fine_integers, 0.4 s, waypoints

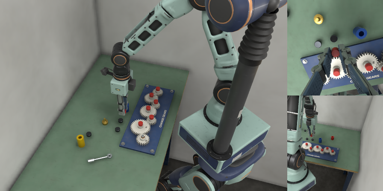R 320 276 92, 1 0 -100, 61 -79 0, 19. Camera -399 715 992, 57 -43 -70, -59 -81 2
31951,27562,9233,-29750,-10054,-108,1909

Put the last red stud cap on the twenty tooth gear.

22404,27196,9095,-29730,-10058,4,0
